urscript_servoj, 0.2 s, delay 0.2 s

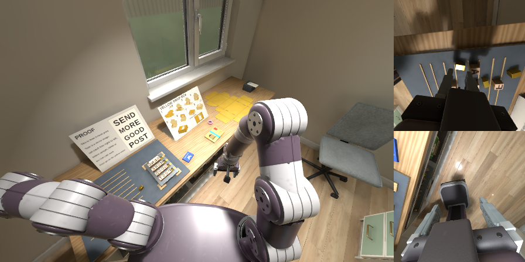R joints -15 23 12 132 0 14 15, 329 -117 179, 0 0 -100, 0 -100 0, 94. L joints 85 36 46 70 0 29 39, 98 600 71, 0 -1 -100, 83 56 -1, 31. Torso joints 758. Base. Camera 20 8 852, 67 5 -74, 8 -100 0
servoj([-0.2565, 0.4000, 0.2065, 2.2983, 0.0024, 0.2377, 0.2544]) # right
rq_move(0) # right
servoj([1.4782, 0.6234, 0.8085, 1.2166, -0.0005, 0.5026, 0.6879]) # left
rq_move(171) # left
set_torso([0.758])
set_base([0.000, 0.000, 0.0000])

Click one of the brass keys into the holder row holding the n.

servoj([-0.2577, 0.3999, 0.2063, 2.2983, 0.0008, 0.2380, 0.2570]) # right
servoj([1.4586, 0.6474, 0.8281, 1.2147, -0.0022, 0.4612, 0.7173]) # left
set_base([0.000, 0.000, -0.0001])
